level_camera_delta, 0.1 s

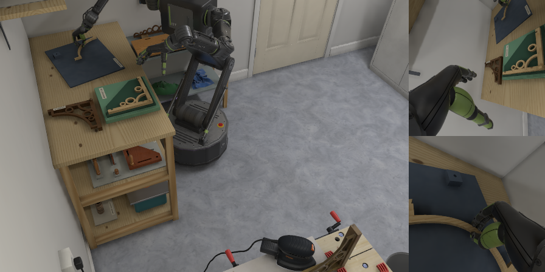R -770 1338 2146, 0 100 0, -98 0 18, 6, tips 15 37 123, 23 59 125, 5 58 125, -10 41 59, -20 39 54. L -225 1009 1441, -32 91 -28, 85 14 -51, 96, tips 15 12 123, 21 -106 124, 4 -106 125, -13 -107 122, -28 -104 102. Base. Camera 1370, 0 71 71, 100 0 0

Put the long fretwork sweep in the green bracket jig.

R500470492499497500494t501518493i498490496m500491496r500500500l501500500 L500500500 B500500500
